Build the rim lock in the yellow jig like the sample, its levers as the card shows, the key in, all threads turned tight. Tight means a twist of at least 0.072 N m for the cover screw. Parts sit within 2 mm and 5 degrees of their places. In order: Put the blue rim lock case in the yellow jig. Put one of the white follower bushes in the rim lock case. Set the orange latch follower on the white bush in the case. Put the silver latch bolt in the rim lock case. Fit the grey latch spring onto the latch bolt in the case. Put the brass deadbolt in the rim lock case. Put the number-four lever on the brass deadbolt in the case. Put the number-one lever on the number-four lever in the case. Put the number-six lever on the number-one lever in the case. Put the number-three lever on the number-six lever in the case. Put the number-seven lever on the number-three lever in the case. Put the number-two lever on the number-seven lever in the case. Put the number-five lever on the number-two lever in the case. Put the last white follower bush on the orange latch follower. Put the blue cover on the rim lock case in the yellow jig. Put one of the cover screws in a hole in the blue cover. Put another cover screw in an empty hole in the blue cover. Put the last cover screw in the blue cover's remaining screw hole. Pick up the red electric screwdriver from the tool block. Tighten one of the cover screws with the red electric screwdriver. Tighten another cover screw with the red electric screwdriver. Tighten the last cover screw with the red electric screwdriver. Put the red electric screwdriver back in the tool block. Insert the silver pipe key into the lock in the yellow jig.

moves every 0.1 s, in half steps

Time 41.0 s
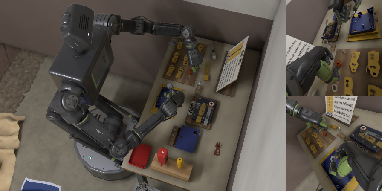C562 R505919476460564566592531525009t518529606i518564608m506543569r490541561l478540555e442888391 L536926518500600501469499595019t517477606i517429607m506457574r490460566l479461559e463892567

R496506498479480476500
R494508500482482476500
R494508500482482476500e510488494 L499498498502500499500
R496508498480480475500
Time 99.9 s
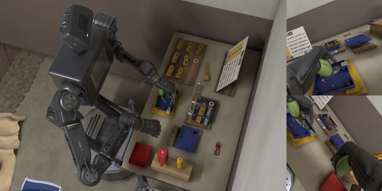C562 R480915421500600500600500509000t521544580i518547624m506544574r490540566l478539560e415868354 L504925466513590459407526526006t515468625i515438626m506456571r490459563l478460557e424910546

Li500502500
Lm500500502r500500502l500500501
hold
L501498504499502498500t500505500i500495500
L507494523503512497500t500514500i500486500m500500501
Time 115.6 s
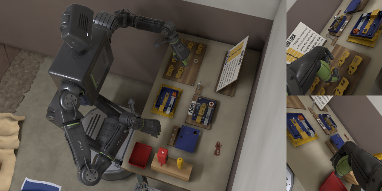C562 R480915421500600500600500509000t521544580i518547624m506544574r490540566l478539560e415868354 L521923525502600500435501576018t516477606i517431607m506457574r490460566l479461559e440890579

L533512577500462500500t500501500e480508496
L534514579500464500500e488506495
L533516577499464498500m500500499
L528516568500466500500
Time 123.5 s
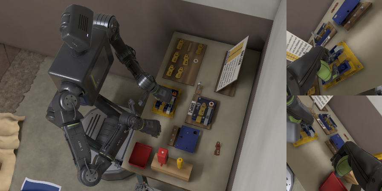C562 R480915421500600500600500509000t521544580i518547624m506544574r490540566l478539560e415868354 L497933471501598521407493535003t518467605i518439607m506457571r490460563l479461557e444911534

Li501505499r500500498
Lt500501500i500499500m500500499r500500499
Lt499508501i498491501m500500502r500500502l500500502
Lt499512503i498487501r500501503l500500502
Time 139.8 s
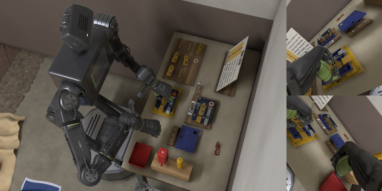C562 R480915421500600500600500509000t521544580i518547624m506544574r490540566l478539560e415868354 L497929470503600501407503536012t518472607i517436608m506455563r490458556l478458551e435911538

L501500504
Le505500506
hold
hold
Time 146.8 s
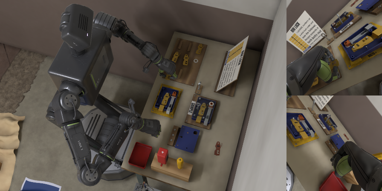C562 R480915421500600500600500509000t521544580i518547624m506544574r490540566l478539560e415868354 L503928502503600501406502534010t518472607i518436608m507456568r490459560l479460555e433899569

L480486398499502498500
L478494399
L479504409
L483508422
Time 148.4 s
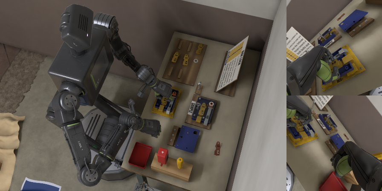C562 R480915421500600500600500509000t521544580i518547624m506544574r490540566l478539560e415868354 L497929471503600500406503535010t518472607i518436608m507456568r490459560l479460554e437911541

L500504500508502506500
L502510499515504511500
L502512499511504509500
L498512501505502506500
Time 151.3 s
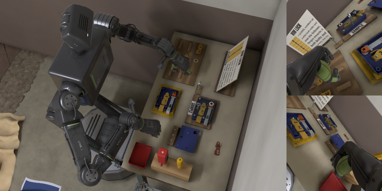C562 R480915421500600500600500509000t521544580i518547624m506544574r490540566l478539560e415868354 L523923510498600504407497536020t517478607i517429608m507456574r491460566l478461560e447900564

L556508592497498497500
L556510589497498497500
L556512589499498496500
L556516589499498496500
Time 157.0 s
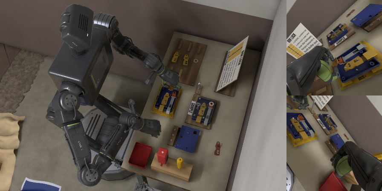C562 R480915421500600500600500509000t521544580i518547624m506544574r490540566l478539560e415868354 L506924483504600501406503535010t518471607i518436608m507455563r489457556l478458551e440908548

L447518427
L456520440
L469518458
L482512476i501507497
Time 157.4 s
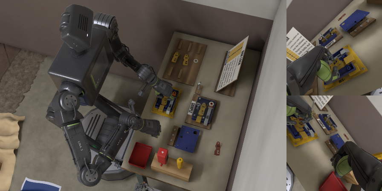C562 R480915421500600500600500509000t521544580i518547624m506544574r490540566l478539560e415868354 L498929471504600501406503535010t517471607i518437608m507455563r489457556l478458551e435911539

L492504491t500498499i501505498
Li501504498m500500502r500500502l501501501
Lm500501503l501501502
Lr500501503
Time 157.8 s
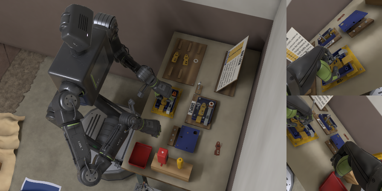C562 R480915421500600500600500509000t521544580i518547624m506544574r490540566l478539560e415868354 L497929470503600500406503535010t518471607i518437608m507456565r490458558l478459552e434911538

Lm500501502l500501502
hold
L498500504
L500500506
hold
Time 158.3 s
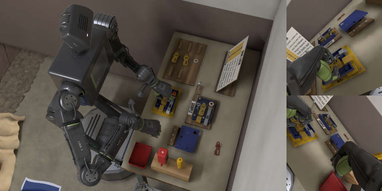C562 R480915421500600500600500509000t521544580i518547624m506544574r490540566l478539560e415868354 L498929471503600500406503535010t518471607i518437608m507456566r490459559l478460554e434911538

hold
hold
L498496501509508495500
L498494504517516493500
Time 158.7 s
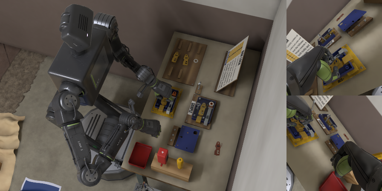C562 R480915421500600500600500509000t521544580i518547624m506544574r490540566l478539560e415868354 L497929471506600505408503539010t518471607i518437608m507456566r490459559l478460554e435911538

L502498506517518493500
L505502506513516494500
L502504506506510498500t499498499i500503499l501500500
L500500503
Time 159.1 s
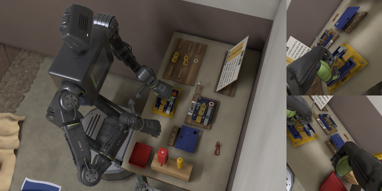C562 R480915421500600500600500509000t521544580i518547624m506544574r490540566l478539560e415868354 L499930472509599512412502548007t517470606i518439607m507456566r490458559l478460554e438910540

L498498501500500500500
Lt500498499i501504499
hold
L499498496497500503500
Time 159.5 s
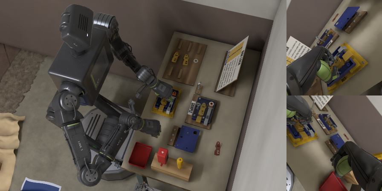C562 R480915421500600500600500509000t521544580i518547624m506544574r490540566l478539560e415868354 L499930472509599513412502548007t517470607i518439608m507456566r490458559l478460554e438910540

L498500491494500502500
L498500491493500504500
L498500491493498504500
L499500490493498504500
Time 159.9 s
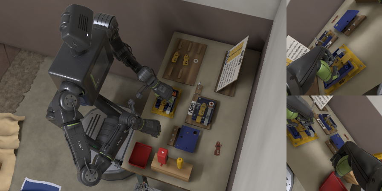C562 R480915421500600500600500509000t521544580i518547624m506544574r490540566l478539560e415868354 L498930470506600507412502547007t517469607i518439608m507456566r490458559l478460554e438911539

L496502490493500504500
L498502491493500504500
L498504494494500502500t500498500i499497501m500500506r500501503l500501503
L499506496495500504500
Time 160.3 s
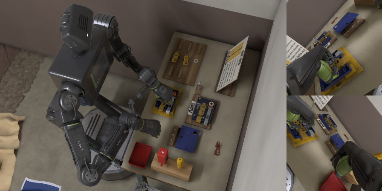C562 R480915421500600500600500509000t521544580i518547624m506544574r490540566l478539560e415868354 L498931467504600503412502547003t517467606i518441607m507457569r490459561l478460555e437911539

Lt500499501m500500506
Lr500500502l501500502
L498498501m500500502r500500502
Ll501500502
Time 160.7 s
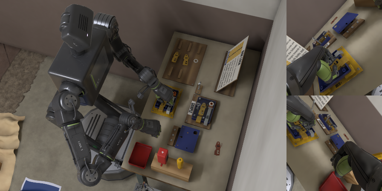C562 R480915421500600500600500509000t521544580i518547624m506544574r490540566l478539560e415868354 L498932467503600502412501547004t517467607i518439608m507457574r490459564l479461558e437911538

Lt500502500i500498500r500500502l500500502
L498498504500494500500t500507501i499494500r500500502
L499496508500488500500i499494500
L499496508497484500500
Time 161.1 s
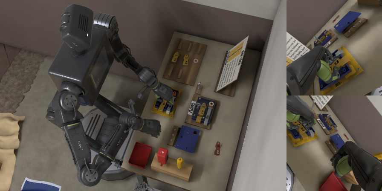C562 R480915421500600500600500509000t521544580i518547624m506544574r490540566l478539560e415868354 L498931468503600502409502542013t517473607i517433608m507457574r490459566l478461559e436911538

L499496508497482500500t500502499e497500500
L499498508500484500500
L501500507500490500500t500500499e508498506
L500506506500494500500e509498511
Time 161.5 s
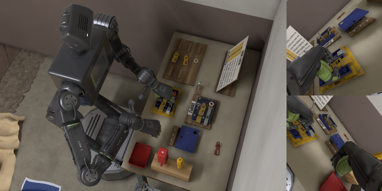C562 R480915421500600500600500509000t521544580i518547624m506544574r490540566l478539560e415868354 L498931469502600501406502533014t517474606i517433608m507457574r490459566l478461559e436911538

L500508506
L500506503
L501502502
L503500497
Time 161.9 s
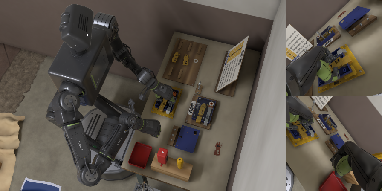C562 R480915421500600500600500509000t521544580i518547624m506544574r490540566l478539560e415868354 L498933470503600501405502532014t517474606i517433608m507457574r490459566l478461559e437911539

L503500497
L503498497
L502498496
hold
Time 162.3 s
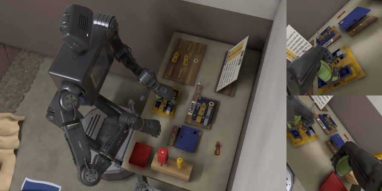C562 R480915421500600500600500509000t521544580i518547624m506544574r490540566l478539560e415868354 L499933468502600501405502532014t517474606i517433608m507457574r490459566l478461559e437911538

L500498500
hold
hold
hold
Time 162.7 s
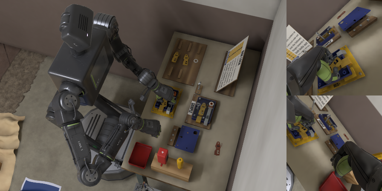C562 R480915421500600500600500509000t521544580i518547624m506544574r490540566l478539560e415868354 L499933468503600501405502532014t517474606i517433608m507457574r490459566l478461559e437911537

hold
hold
L497494505496488501500e503500503
L494490508491474502500e503500503
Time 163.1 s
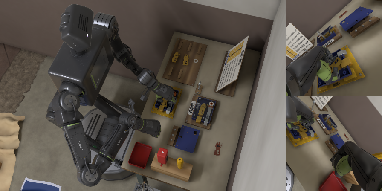C562 R480915421500600500600500509000t521544580i518547624m506544574r490540566l478539560e415868354 L499932469502600499403502525014t517474606i517433608m507457574r490459566l478461559e438911538

L495488510491470502500e496500495
L495488507491472502500e498500494
L491490505496482501500e504500502
L488494505e508498509
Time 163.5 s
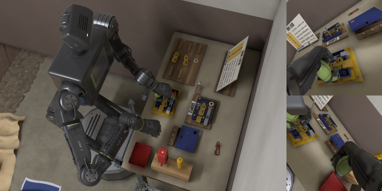C562 R480915421500600500600500509000t521544580i518547624m506544574r490540566l478539560e415868354 L498930470502600495400502509014t517474606i517433608m507457574r490459566l478461559e438911537

L489498502500500500500e502498509
L491500502e497500505
L494504502
L497504503
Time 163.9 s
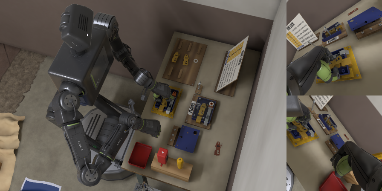C562 R480915421500600500600500509000t521544580i518547624m506544574r490540566l478539560e415868354 L496931470502600495400502509014t517474606i517433608m507457574r490459566l478461559e438911539

L498504501
hold
hold
L501498502
L503496500
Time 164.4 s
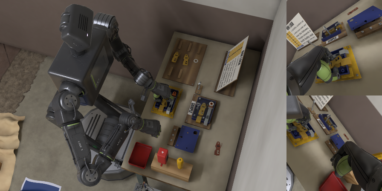C562 R480915421500600500600500509000t521544580i518547624m506544574r490540566l478539560e415868354 L496932470502600495400502509014t517474606i517433608m507457574r490459566l478461559e438911539

L506496500
L508496501
L510498502
L506502500
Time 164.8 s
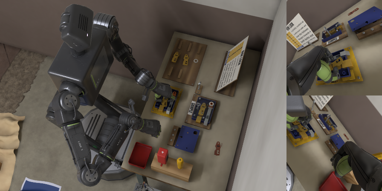C562 R480915421500600500600500509000t521544580i518547624m506544574r490540566l478539560e415868354 L498931470502600495400502509014t517474606i517433608m507457574r490459566l478461559e439911538

L501504502
L498504501
L498504501
hold
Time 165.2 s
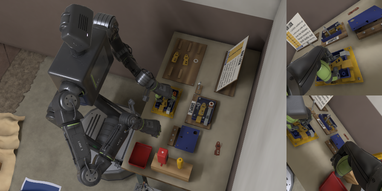C562 R480915421500600500600500509000t521544580i518547624m506544574r490540566l478539560e415868354 L499932470502600495400502509014t517474606i517433608m507457574r490459566l478461559e439911538

hold
hold
L500498503491500502500
L498500504484500506500
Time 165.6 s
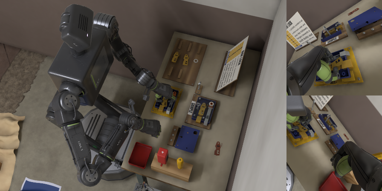C562 R480915421500600500600500509000t521544580i518547624m506544574r490540566l478539560e415868354 L499932470501600492400502509014t517474606i517433608m507457574r490459566l478461559e438911539

L498500504484498506500
L500498503486498505500
L498498501
hold
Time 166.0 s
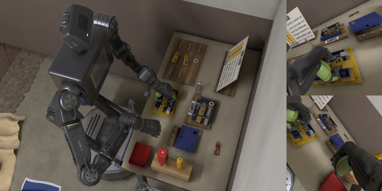C562 R480915421500600500600500509000t521544580i518547624m506544574r490540566l478539560e415868354 L498933470498598483400499508014t517474606i517433608m507457574r490459566l478461559e436910542

hold
hold
L498498501498500501500
Lt500490500i501510500
L498500501t500497499i500502499
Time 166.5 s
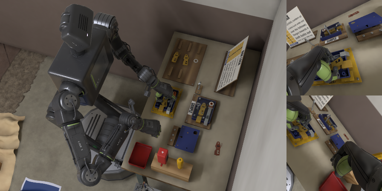C562 R480915421500600500600500509000t521544580i518547624m506544574r490540566l478539560e415868354 L498933469497598482400498508008t517470607i518437608m507457574r490459566l478461559e436910542

Lt500497500i500504500
Lt500503499i500501499
Lt501500499i501505499m500500499r500500499l501500499
Lm500500497r500500497l501500497
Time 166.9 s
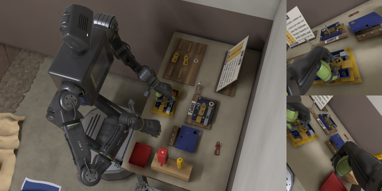C562 R480915421500600500600500509000t521544580i518547624m506544574r490540566l478539560e415868354 L498933469497598482400498508008t518470605i518439607m507457573r490459565l479461559e436910542

Lt500498500
Lt500497500i501504499m500500497r500500497
Lm500500497r500500497l500500498
L500496503m500500497
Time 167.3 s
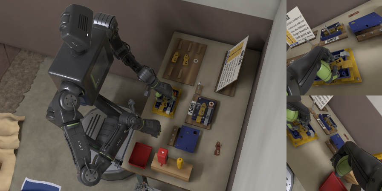C562 R480915421500600500600500509000t521544580i518547624m506544574r490540566l478539560e415868354 L498933469497598482400498508006t518469606i519439608m507456569r490460561l479461556e436910542

L501492502r500499498l500499498
L501488504502504499500
L501488507500510497500
L502492511502518496500
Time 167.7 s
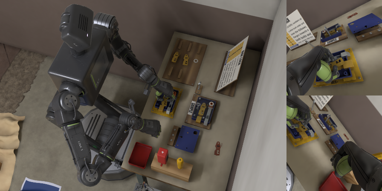C562 R480915421500600500600500509000t521544580i518547624m506544574r490540566l478539560e415868354 L499931470497598483401500514006t518469607i519439608m507456568r490459560l478460554e437910543

L502496517503524495500
L503496519502526493500
L503498519500524494500
L502498514500516497500
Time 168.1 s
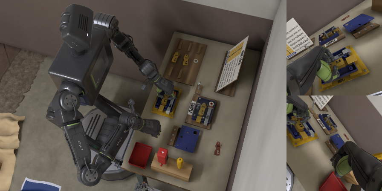C562 R480915421500600500600500509000t521544580i518547624m506544574r490540566l478539560e415868354 L500931474498599485405503531006t518469607i519439608m507456568r490459560l478460554e440907552

L500498506
hold
hold
hold
hold
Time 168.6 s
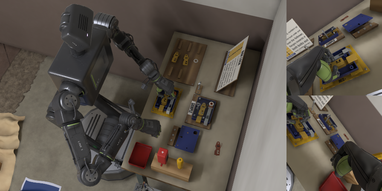C562 R480915421500600500600500509000t521544580i518547624m506544574r490540566l478539560e415868354 L500931474498599485406503533006t518469607i519439608m507456568r490459560l478460554e441906554

L498502501503500500500
L500506500505498503500
L500508500505498503500
L498508501506498500500
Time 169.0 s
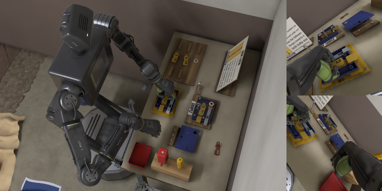C562 R480915421500600500600500509000t521544580i518547624m506544574r490540566l478539560e415868354 L500932474497599489405500532006t518469607i519439608m507456568r490459560l478460554e442907552

L498506501504500499500
L497504500503500500500
L498502501
hold
hold
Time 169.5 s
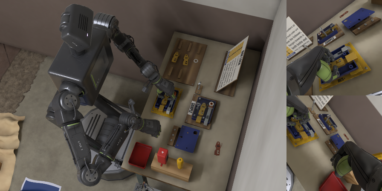C562 R480915421500600500600500509000t521544580i518547624m506544574r490540566l478539560e415868354 L500933475497600491405500531006t518469607i519439608m507456568r490459560l478460554e442907551

Lt500499499i500502499
Lt499500500i500501500
Lt500502500i500498500
Lt500505501i500495500
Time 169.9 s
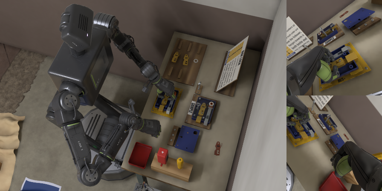C562 R480915421500600500600500509000t521544580i518547624m506544574r490540566l478539560e415868354 L500933475497600491405500531007t518469606i519438608m507456568r490459560l478460554e442907551

Lt499507501i499492499m500500502r500500502l500500501
Lt499508501i499494499m500500504r500501503l500500502
Lt499507501i499497500m500500505r500501504l500500503
Lt499505500i499500500r500501503l500500502
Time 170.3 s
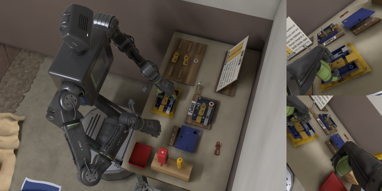C562 R480915421500600500600500509000t521544580i518547624m506544574r490540566l478539560e415868354 L500933475497600491405500531017t517476607i518431608m507457572r490460563l478460557e442907551

L497492503r500500502l500500502
L498478507502500499500m499500501r500500502
L504468523t500498500
L511470549502502499500t500496500l501501501
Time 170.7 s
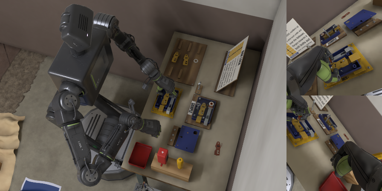C562 R480915421500600500600500509000t521544580i518547624m506544574r490540566l478539560e415868354 L500929477497600491405500531019t517478607i517432608m506457574r490460565l478460558e443906552

L515478572503502497500m500500501e507468568
L518484590503502497500e500458585
L519488598503500497500l500501501e491450590
L520492599505500496500
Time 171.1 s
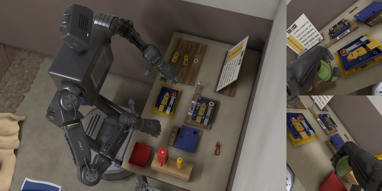C562 R480915421500600500600500509000t521544580i518547624m506544574r490540566l478539560e415868354 L505925498499600494405501532015t517474607i517432608m506457574r490460566l479461559e443898570

L520496596505502496500
L520502596503502497500
L522508598505500496500
L520512596505500496500
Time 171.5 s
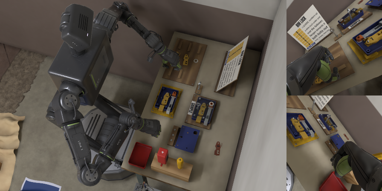C562 R480915421500600500600500509000t521544580i518547624m506544574r490540566l478539560e415868354 L509927520502600497406502533015t517474607i517432608m506457574r490460566l478461560e437882587

L518514590504502499500
L516516582504500499500
L513516563505500496500
L508514546
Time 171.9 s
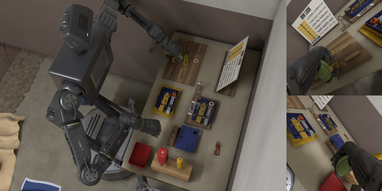C562 R480915421500600500600500509000t521544580i518547624m506544574r490540566l478539560e415868354 L513930536503600500406503535015t517474607i517432608m506457574r490460566l478461560e433870595

L505508527
hold
hold
L499498498
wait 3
L497498497
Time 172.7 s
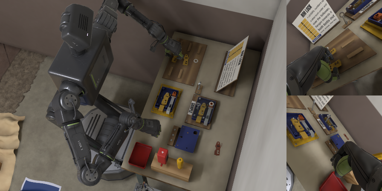C562 R480915421500600500600500509000t521544580i518547624m506544574r490540566l478539560e415868354 L513931538503600500406503535015t517474607i517432608m506457574r490460566l478461560e432869596

hold
hold
hold
L502510496t500503500i500497500
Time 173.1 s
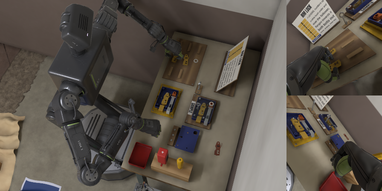C562 R480915421500600500600500509000t521544580i518547624m506544574r490540566l478539560e415868354 L513931538503600500406503534015t517474607i517432608m506457574r490460566l478461560e432869596

L505520493503500500500
L503522495
L500518497
L499510498
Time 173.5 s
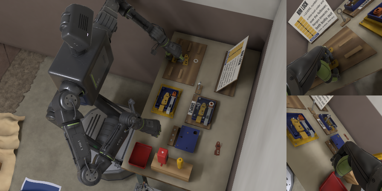C562 R480915421500600500600500509000t521544580i518547624m506544574r490540566l478539560e415868354 L514936537503600501406502534019t516477607i517429608m506457574r490460566l478461560e433872594

hold
hold
Lt501494500i500506500
Lt501488500i501512500
Lt501490500i501509500
